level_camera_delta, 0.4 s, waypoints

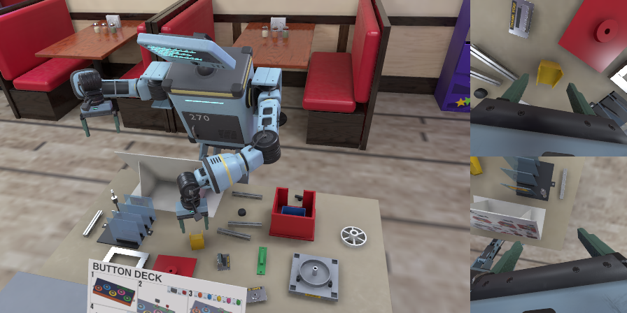R -574 728 1222, 3 98 -17, -99 0 -17, 110. L -196 974 909, 0 100 -1, -99 0 -16, 76. Base. Camera 1074, -3 58 81, 100 5 0

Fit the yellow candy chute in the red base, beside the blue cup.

L500553501 B500500500
